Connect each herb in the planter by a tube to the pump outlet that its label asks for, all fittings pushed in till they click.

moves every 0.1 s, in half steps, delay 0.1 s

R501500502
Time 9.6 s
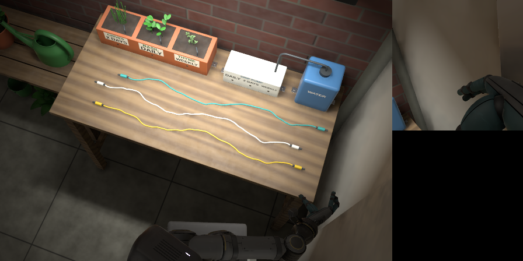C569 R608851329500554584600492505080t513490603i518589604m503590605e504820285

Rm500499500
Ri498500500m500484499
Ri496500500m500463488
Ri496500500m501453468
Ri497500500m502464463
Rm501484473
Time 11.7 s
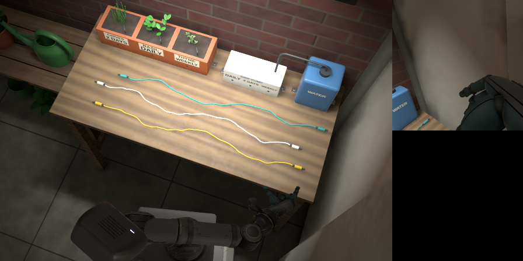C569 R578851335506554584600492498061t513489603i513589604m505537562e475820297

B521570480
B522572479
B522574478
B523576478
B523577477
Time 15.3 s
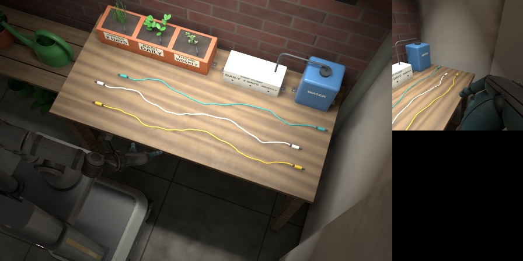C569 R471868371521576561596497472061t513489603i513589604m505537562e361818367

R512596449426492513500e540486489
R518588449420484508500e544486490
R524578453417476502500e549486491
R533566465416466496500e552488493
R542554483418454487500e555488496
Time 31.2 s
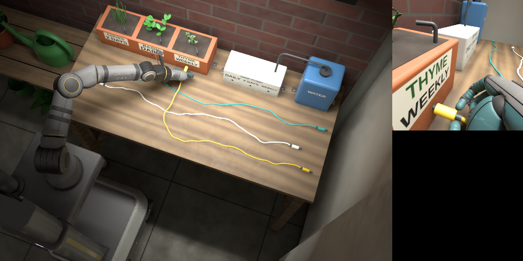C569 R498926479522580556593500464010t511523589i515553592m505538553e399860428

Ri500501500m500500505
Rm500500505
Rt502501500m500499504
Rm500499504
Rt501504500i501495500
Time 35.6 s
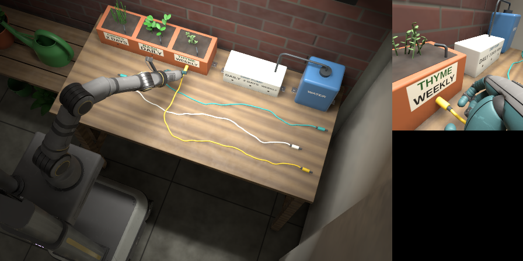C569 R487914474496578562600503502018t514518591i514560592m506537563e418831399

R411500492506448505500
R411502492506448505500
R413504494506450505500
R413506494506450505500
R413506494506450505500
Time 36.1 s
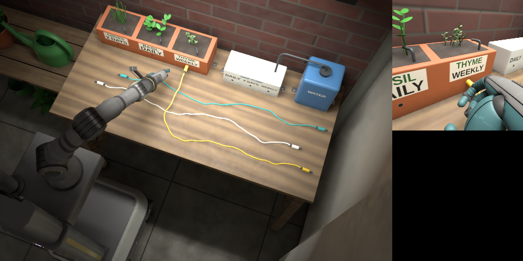C569 R468914472474576560593503537018t514518591i514560592m506537563e430831378

R413508494505450506500
R413508494506450505500
R413510494505450506500
R414512492506450505500
R413514494506450505500
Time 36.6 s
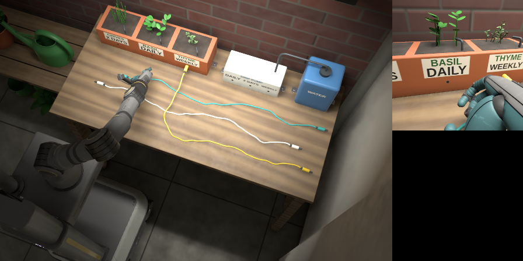C569 R450915471453573549575503566018t514518591i514560592m506537563e440840364

R414518492506450505500
R414522492505450504500
R416526493505450504500
R420528494505452504500
R428528494505456504500
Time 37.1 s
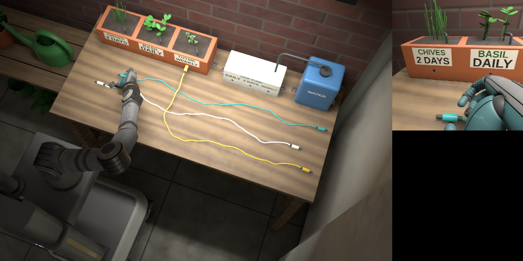C569 R432919468436570533547502588018t514518591i514560592m506537563e447853359

R440524494503464502500
R454520496503472502500
R472512497502482501500
R486506499
hold
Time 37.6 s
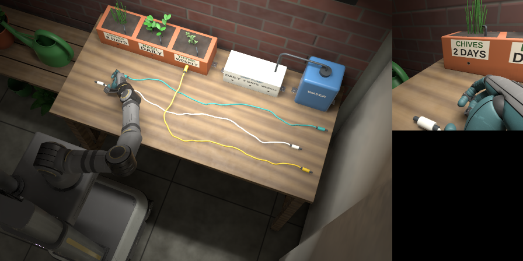C569 R420924467429568518524500597018t514518591i514560592m506537563e451864360

hold
R502500501
hold
R493506502500504500500
R475518504500512500500
R462528505500516500500
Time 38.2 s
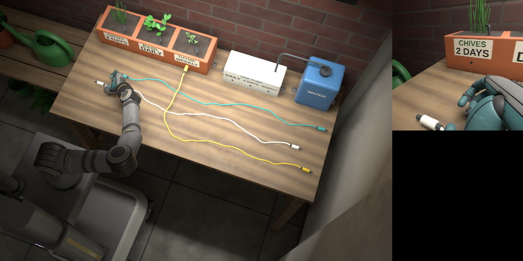C569 R419924467429568517523500597018t514518591i514560592m506537563e451864361

R456532505500518500500
R462532505500514500500
R471534506
R479528505
R490518503
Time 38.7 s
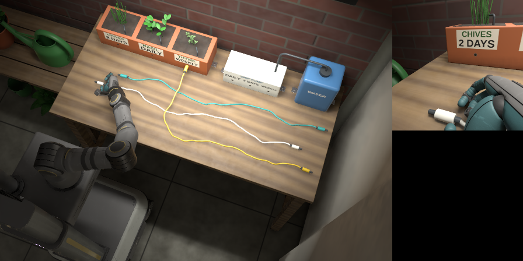C569 R411931468431568524533500594018t514518591i514560592m506537563e450862364

hold
hold
hold
hold
Rm499500500
R499500502
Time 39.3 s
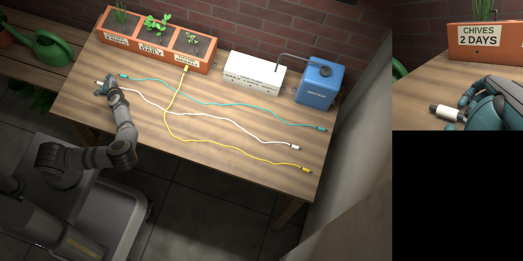C569 R411932468431568524533500594017t514518591i514560592m505537563e451863365

R499500504
hold
hold
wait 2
Rt501505500i501495500m501500500
hold
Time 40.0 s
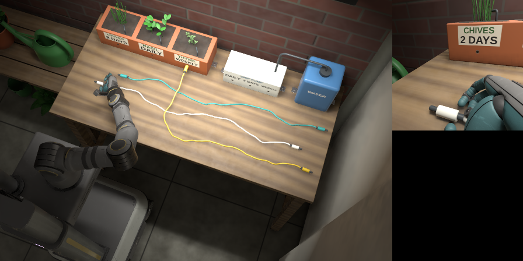C569 R410932469431568524533500594017t514518591i514560592m505537562e451863366

Ri501495500
Ri500495500
Rt500502500i500495500
Ri500495500
Rt500503500i501495500
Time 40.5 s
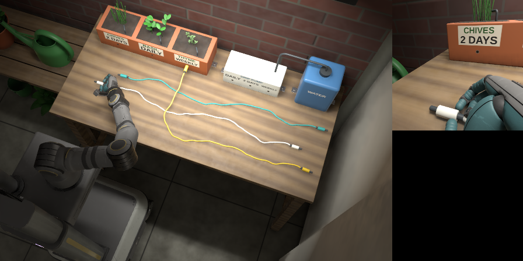C569 R410932469431568524533500594007t515524591i515552592m506537562e451863366

Rt500503500
Rt500500499i500499500
Rt501511494i502489493m500500499
Rt503522486i505480484m500500497
Rt504528480i506475478
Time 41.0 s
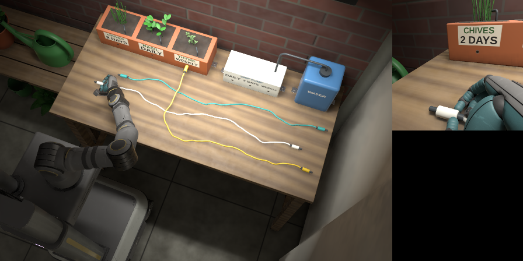C569 R410932469431568524533500594003t515526590i515548591m506537562e451863366

R500494500500504500500t504528480m500500497
R500486500498508499500i507475477m500500497
R501474498498518499500i507474477
R503462500497526498500t503525483i506475480m500500497
R508452499496536499500t503522486i506477483
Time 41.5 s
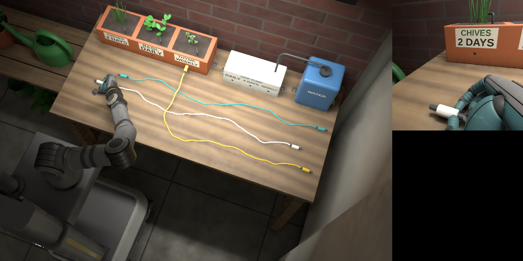C569 R410930469433569528538500592002t515528590i515549592m506537557e450860366

R520446500496542499500t503519488i505479485m500500497
R533450502496546499500t502516491i504483488
R548460505497548498500t501512493i503486491m500500498
R556474508495550496500t501510495i503488493m500501498
R562486510495550496500t500509496i502489494
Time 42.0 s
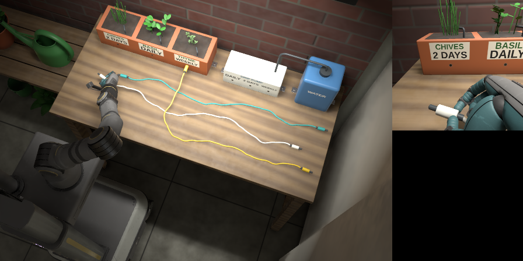C569 R417921469444570544564502577002t515527591i515548593m506537554e441841368

R565494510494550498500t501511495i503489493
R566496511495550496500t501512494i503488493
R566498511495550496500t502513493i503487492
R566498511495550496500t501514493
R565500510494550498500i503486491
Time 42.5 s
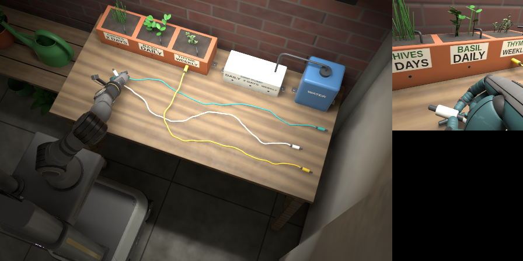C569 R430919472464573558587503550003t515527591i515547593m506538553e430830375

R563500512494550498500t501515492
R565498513495550496500
R565500513495550496500
R564502517495550496500
R562506520494550498500
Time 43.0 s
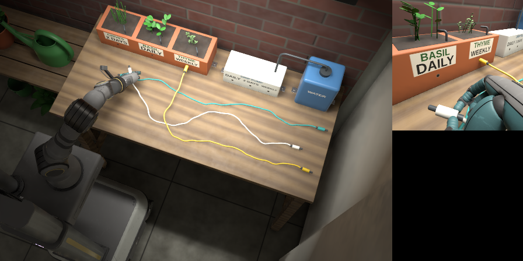C569 R444919475487575565599503517003t515527591i516548593m506538553e423827385

R558510530494550498500e507530552
R550514536494550498500e515542558
R544520542495548496500
R534524545495546496500
R524524542497540498500
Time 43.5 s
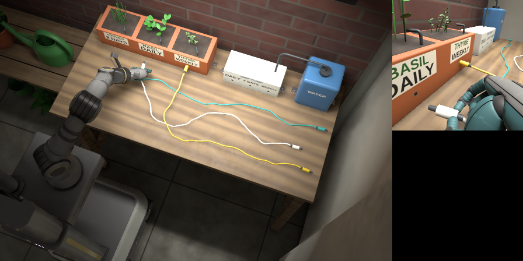C569 R456922481510578562598501482003t515527591i516548593m506538553e424833396

R516520536496534499500
R508514526498524499500
hold
hold
hold
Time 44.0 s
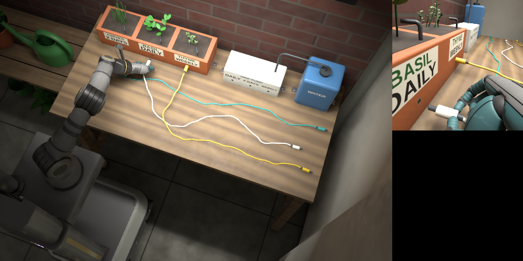C569 R459926487522579558593500464003t515527591i516548593m506538553e425842406

hold
R504498508504502498500
R505498514510502497500
R507498518
R507500515506502499500
R505498514
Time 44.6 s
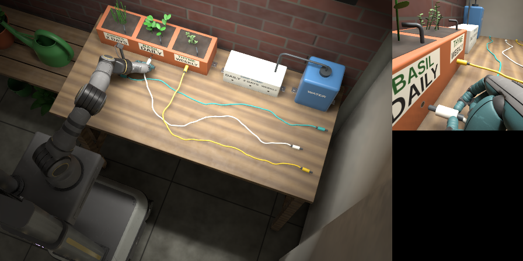C569 R460925489524576560593500463003t515527591i516548593m506538553e425843407

R505498514
R505500514
R505500514
hold
hold
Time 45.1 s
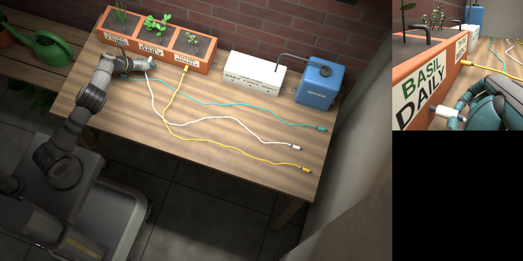C569 R461925492525576560592500462003t515527591i516548593m506538553e425845408

hold
Rt503516492
hold
hold
R502500507
R503500512
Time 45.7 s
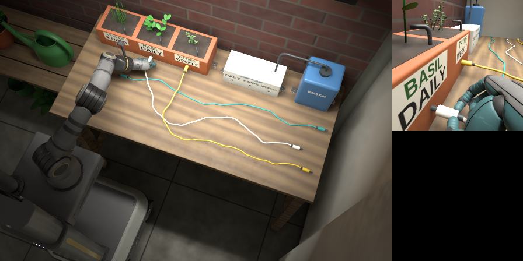C569 R461925492525576561592500462003t514527591i515548593m506538553e425845409

R504500518
R505500521
R505500521
R505500524i503485490
R507500528t504516491i503484489
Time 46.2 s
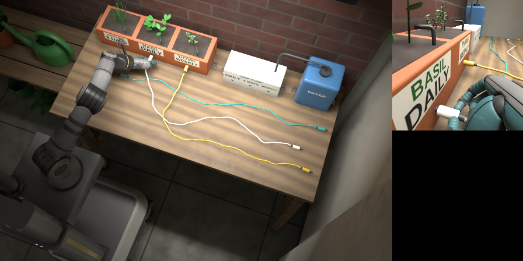C569 R461925494525576560592500462003t514527590i515548593m506538553e424847410

R508500530t505517491i504483489
R507500528t505518490i504482488
R507500525
R505500521
Rt504518491i504481487
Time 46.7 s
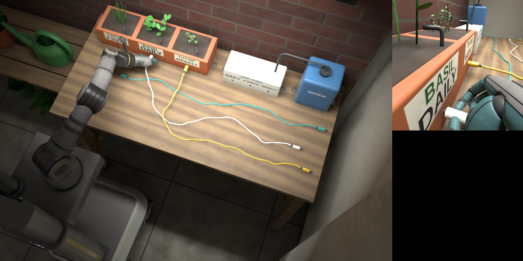C569 R462925497525576560592500461002t513528590i515548593m506538553e424849411

hold
hold
hold
R500500507t502509496i502490494
R499500504t499500500i500499500
R499500502t500499500i500501500
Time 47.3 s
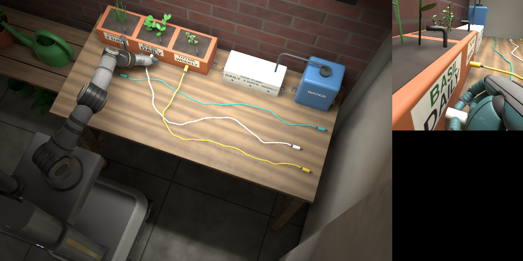C569 R462925498525576560592500462003t512528590i515548593m506538553e424850412

R500500500t500498500i500501500
R500498497500496500500t501497500i500502500
R501494496500492500500t500497500i500502500
R501488496500484500500t500492500i499510498m500499504
R502480494502476501500t501492502i499512498m500500505
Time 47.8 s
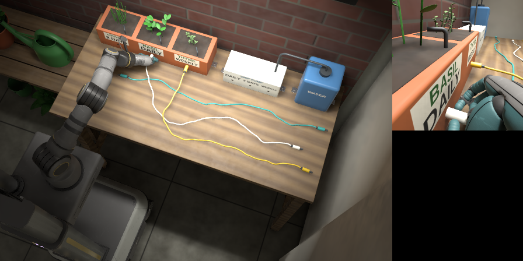C569 R462925498523576561593500464008t512524590i515552593m506538553e424849411

R501472491502468501500t501495501i499508499m500500505
R503466490503460502500t502499500i500502500m500500505
R501462488503456502500i500499500m500499504
R498462486503452502500m499499504
R495464484503452502500
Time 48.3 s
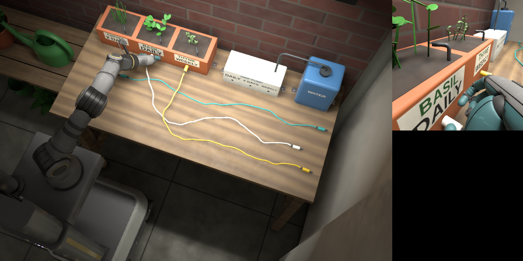C569 R462919496507575566599502488018t514518590i514561592m506537561e426841403

R490468480504452501500m500500501e511468441
R486476478504452501500e515476442
R482486474503452502500e522486442
R480496473503450502500
R477506474502450501500
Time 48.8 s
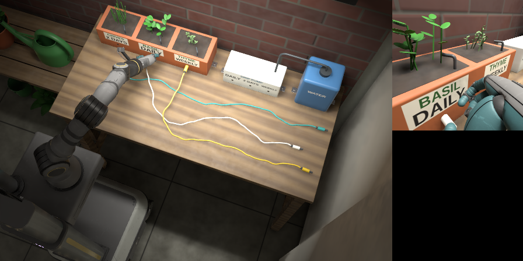C569 R459914492483573566598502522017t514519590i514561592m505536562e428835392

R477512474503450502500
R477516474503452502500
R479516475503452502500
R479516475503452502500
R480516476503452502500
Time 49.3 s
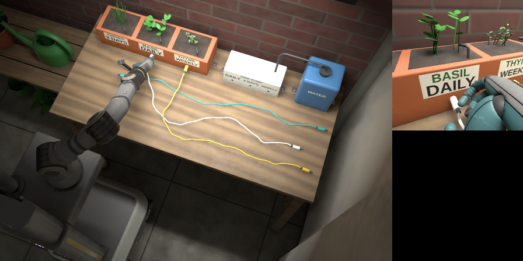C569 R453916486461572558584503554017t514518590i514561592m505536562e438839380

R480518476503452502500
R480518476504450501500
R480518476503450502500
R480518476503450502500
R480518476503452502500
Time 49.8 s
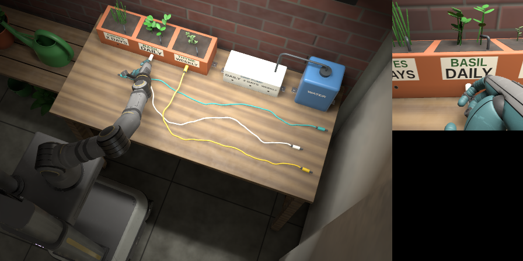C569 R448920481443570543561502579017t514518590i514561592m505536562e446849372

R480518476503454502500
R481516479503458502500
R483514483503464502500
R487512488502472501500
R493506492502482501500
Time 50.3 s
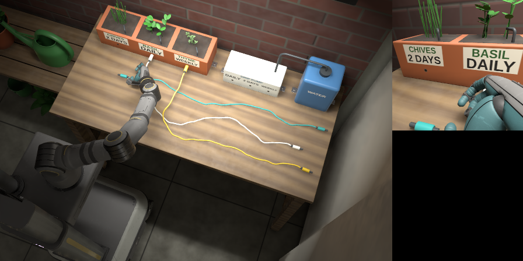C569 R444923476431568525535500594017t514518590i514561592m505536562e449858371

hold
R498500499
hold
R500500500
hold
R492506504
R476518510
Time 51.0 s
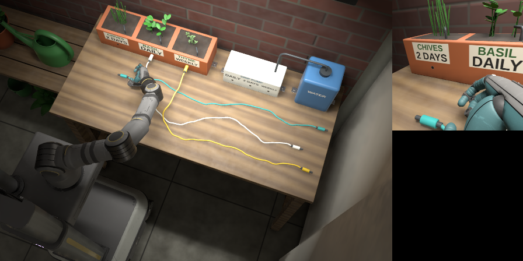C569 R443924475430568521529500596017t514518590i514561592m505536562e450860372

R461528513
R456532513
R462532512
R471534509
R481528506
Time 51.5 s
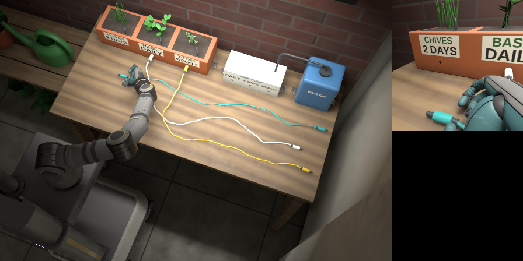C569 R436929477430568521529500596017t514518590i514561592m505536562e450862373

R490518503
hold
hold
hold
Rt500502500i500497500
Rt500505500i500495500
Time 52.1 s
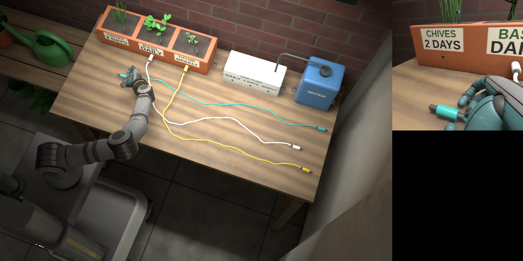C569 R435932477430568521529500596017t514518590i514561592m505536562e450864374

Ri500495500
Ri501495500
Ri501495500
Rt501501500i501495500
Rt500502500i500495500
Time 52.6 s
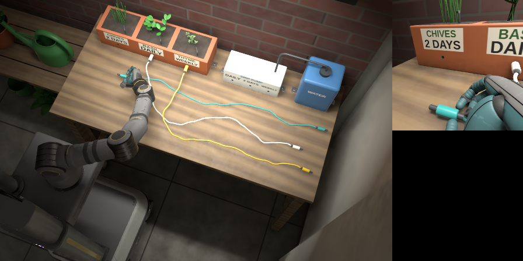C569 R435932477430568521529500596009t514523590i515554592m505536562e450864374

Rt500503500i500495500
Rt500504500
Rt500501500i500499500
Rt501511495i502489493m500500499
Rt503522487i505479484m500500497
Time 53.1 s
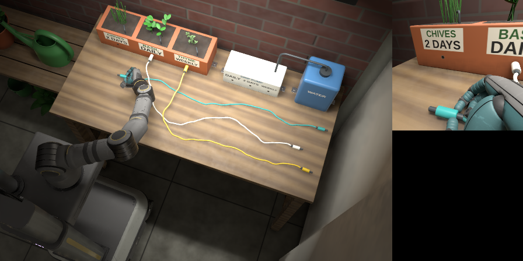C569 R435932477430568521529500596004t514526591i515549592m506536562e450864374

Rt505528479i507474476
R500496500498504499500i507475477m500500497
R498490499498510499500m500500497
R498482499498520499500t504526481i506475479
R498474499498528499500t504524483i506477481m500500497
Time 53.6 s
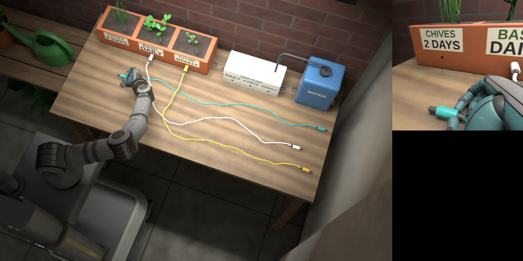C569 R435932477430568522531500595002t514528591i515548592m506537558e450863374

R497468500497536498500t503521486i505479484
R494464501497542498500t503518488i504481486m500500498
R490464503497546498500t502515491i503484489m500500498
R486464505496546499500t502512493i503486491
R481468509494546498500t502511494i502487492m500501498
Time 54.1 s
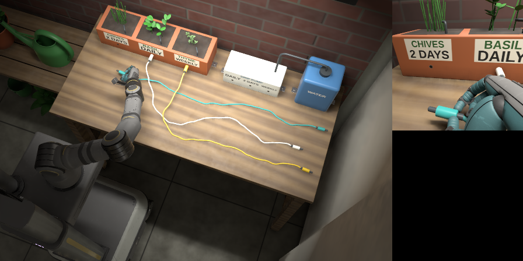C569 R434926478439570537553501585002t514528591i516548593m506537555e448854370

R476470512494546498500t502510494i502488492
R471476516495548496500t502511494i502487492
R469482519495548496500t502514493i502486491
R466488520495548496500t502517491i503484489
R466492522497548498500t503518490i503483488
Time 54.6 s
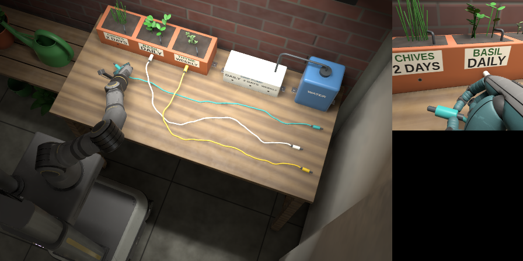C569 R430920481455572553578503563003t514527591i516548592m506538553e440842375

R466496522497548498500
R467500525497548498500
R468502526494546498500e470502572
R472504529494546498500
R476506532494546498500
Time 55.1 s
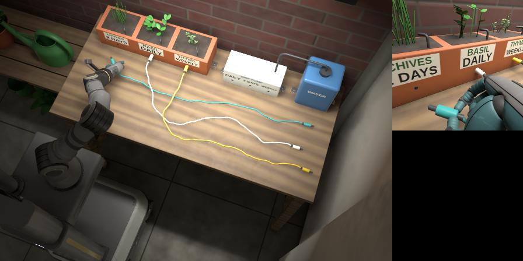C569 R424920486475574563594503533003t515527590i515548592m506538553e433837389

R479510532494548498500
R482512534495548496500
R487514535495548496500
R493514537495548496500
R497514538495546496500
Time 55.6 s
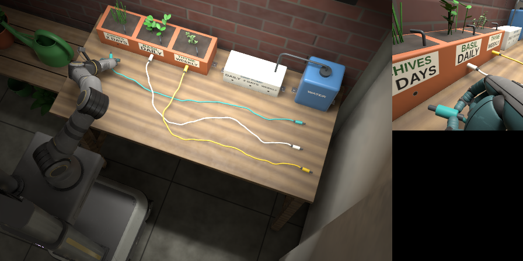C569 R420922493498577564600502500003t515527590i515548592m506538553e427842404

R501514533497544498500
R503514530497540498500
R504512522497534498500
R504510518498526499500
R503506510498516499500
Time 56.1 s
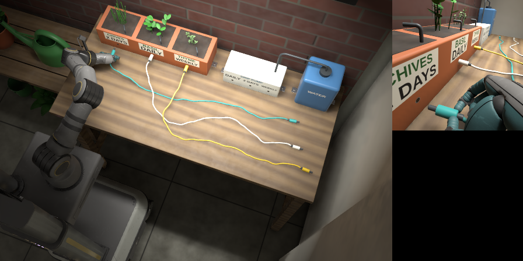C569 R421925499518578559596500470003t515527590i515548592m506538553e419852417

R504502505
hold
hold
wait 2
R504500505507502498500
R505500511511502495500
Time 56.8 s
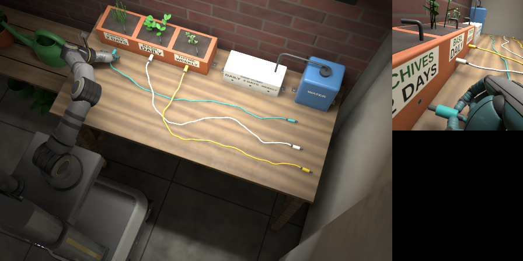C569 R421926501523579557593500464003t515527590i515548592m506538553e417854419

R507500515511502495500
R507498515
R507498515
R505498514
R505500514
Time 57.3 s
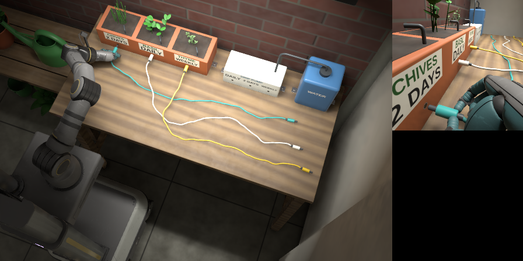C569 R422925503525575561593499463003t515527590i515548592m506538553e416856420

R506500512
R506500509
hold
hold
hold
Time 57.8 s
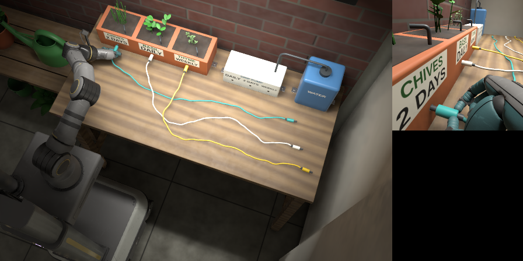C569 R423926505525575561593499463003t514527590i515548592m506538553e415857421

R501498508
R502498511
R503498517
R505498521
R505500524i504482487
R506498526t503518490
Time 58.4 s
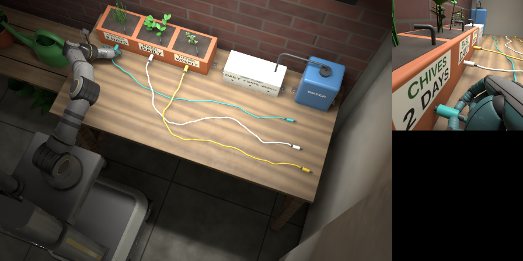C569 R423925507525575561593499463003t514528590i515548592m506538553e415858422

R507500528i505481486e496522509
R507500528t505519489i505480485
R507500528t505520488i505479484
R507500528t506521488i506478483
hold
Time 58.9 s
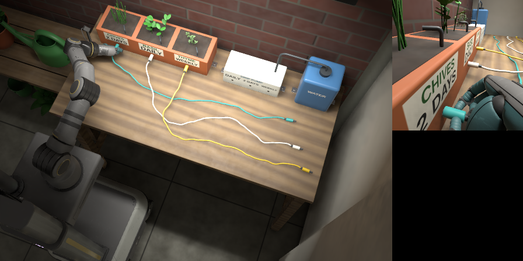C569 R424925510525575561593499462002t512528589i515549592m506538553e414861423

Ri505478483
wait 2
R502500511t503511495i502487493
R501500506t501500500i500499500
R502500501t500499500i499500500
R500498497t501498500i498501499
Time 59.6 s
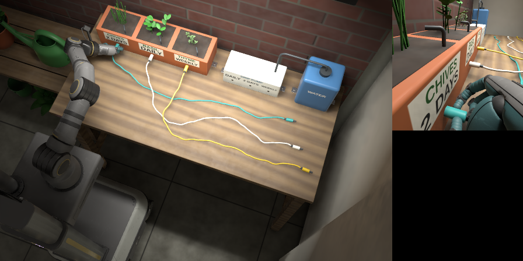C569 R424925510525575561593499462002t511529589i517550593m506538553e414861423

R499488492500502500500t500497500i499501499
R497472488500508500500t500497500i499502499
R494446478503514500500t500491502i498510499m500499504
R490428466503520500500t502492501i499510499m500499506
R485422439504526498500t502495501i499507500m500499506
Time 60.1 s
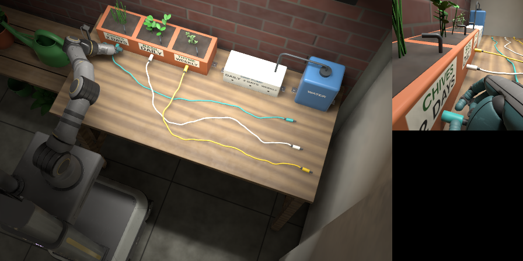C569 R424922509527575561592500460010t511523589i515554592m506537553e414858423

R483426411502530497500t502499500i500502500m500500505
R478440387502532497500m500500504
R479452373504534495500
R476462366505534496500
R477466365505534496500e493434452
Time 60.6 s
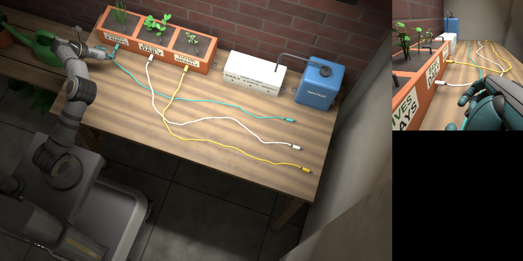C569 R420908491540573556582499443017t513519590i514561592m506536561e415846416

R479470373504532498500e478430452
R482472385502530497500e471434454
R485478405501526498500
R490484429501520498500
R495490456500514500500
